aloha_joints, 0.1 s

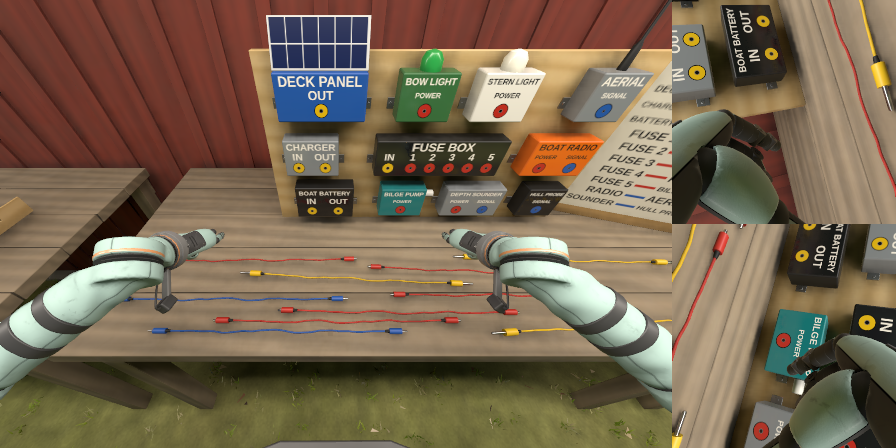R joints 26 57 -18 130 50 -87 16, 506 -289 151, 50 -50 -71, 71 71 0, 61, tips 13 -11 103, 13 89 104, 5 36 63. L joints 26 60 -17 129 51 -85 16, 505 299 152, 50 50 -71, -71 71 0, 61, tips 13 11 103, 13 -89 104, 5 -36 63. Torso joints 233. Base. Head 0 36. Camera 152 0 562, 72 0 -70, 0 -100 0
[0.449, 1.049, -0.305, 2.259, 0.888, -1.482, 0.285, 0.75, 0.013, 0.011, 0.103, 0.013, -0.089, 0.104, 0.005, -0.036, 0.063, 0.458, 0.998, -0.309, 2.262, 0.876, -1.526, 0.288, 0.75, 0.013, -0.011, 0.103, 0.013, 0.089, 0.104, 0.005, 0.036, 0.063, 0.233, 0.000, 0.000, 0.000, -0.002, 0.631]

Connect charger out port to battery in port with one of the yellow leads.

[0.477, 0.994, -0.342, 2.252, 0.848, -1.571, 0.358, 0.75, 0.013, 0.010, 0.103, 0.014, -0.089, 0.104, 0.005, -0.037, 0.063, 0.464, 0.962, -0.326, 2.258, 0.838, -1.596, 0.354, 0.75, 0.013, -0.010, 0.103, 0.014, 0.089, 0.104, 0.005, 0.037, 0.062, 0.233, 0.000, 0.000, 0.000, -0.005, 0.628]
